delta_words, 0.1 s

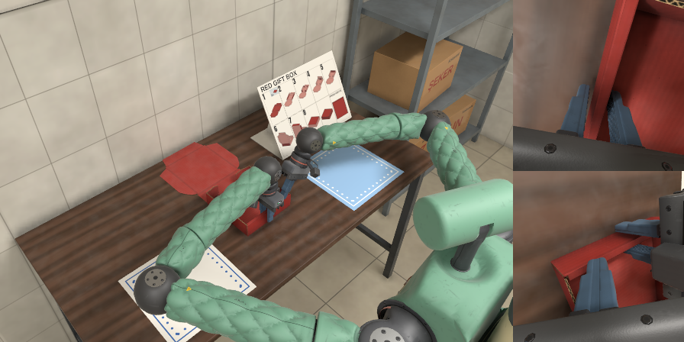R 88 1143 1126, -40 83 -38, -60 -55 -57, 0. L 30 1185 1069, 0 100 0, -69 0 72, 22. Base. Camera 1214, 0 68 74, 100 0 0

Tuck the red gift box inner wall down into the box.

R up 7 tipaway 0 L right 1 up 1 B500500500
